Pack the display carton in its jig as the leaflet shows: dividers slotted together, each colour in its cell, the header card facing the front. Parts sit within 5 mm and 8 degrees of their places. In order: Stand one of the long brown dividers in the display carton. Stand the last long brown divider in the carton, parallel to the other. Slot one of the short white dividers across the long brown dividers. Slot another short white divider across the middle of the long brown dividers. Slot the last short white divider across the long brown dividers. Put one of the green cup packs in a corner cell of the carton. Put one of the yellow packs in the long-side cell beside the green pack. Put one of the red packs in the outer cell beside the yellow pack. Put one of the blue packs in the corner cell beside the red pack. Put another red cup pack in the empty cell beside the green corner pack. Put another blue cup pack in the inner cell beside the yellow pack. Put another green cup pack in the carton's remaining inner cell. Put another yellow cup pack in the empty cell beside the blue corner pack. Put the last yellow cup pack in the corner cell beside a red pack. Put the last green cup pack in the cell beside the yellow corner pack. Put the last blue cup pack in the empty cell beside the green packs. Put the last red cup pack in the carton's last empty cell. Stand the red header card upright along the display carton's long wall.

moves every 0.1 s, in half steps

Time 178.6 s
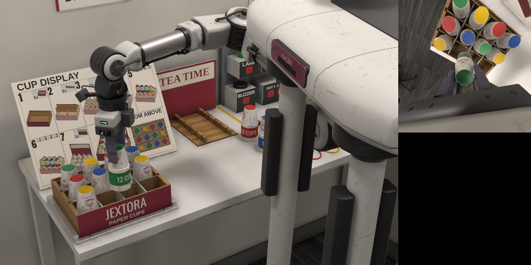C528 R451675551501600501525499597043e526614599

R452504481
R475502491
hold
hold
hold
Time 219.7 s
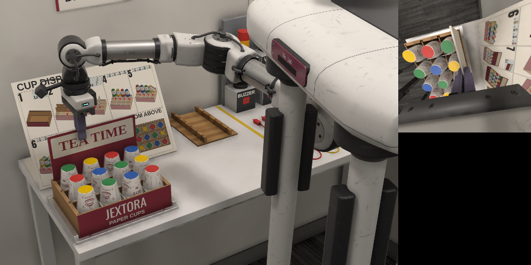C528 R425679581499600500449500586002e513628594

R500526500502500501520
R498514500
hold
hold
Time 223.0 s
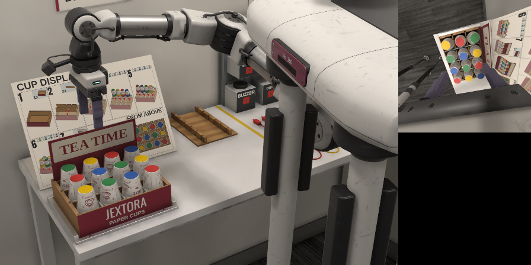C528 R436656561499600501448499586080e519615594

done
